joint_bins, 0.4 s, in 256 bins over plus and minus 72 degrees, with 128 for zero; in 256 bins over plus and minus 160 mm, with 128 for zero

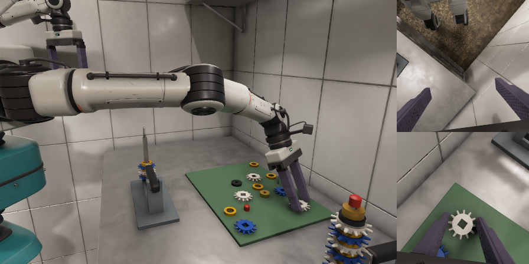R joints 93 64 -121 51 83 -72 -80, 434 -716 877, -13 -40 -91, -95 31 0, 56. L joints 126 26 -94 87 122 -103 64, 427 107 1200, 0 0 -100, 0 100 0, 128. Torso joints 389. Base. Camera -247 -697 1272, 88 38 -29, 39 -92 -1

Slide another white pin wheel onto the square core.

140 132 125 139 124 120 132 104 128 128 128 128 128 128 128 255 129 128 128 128
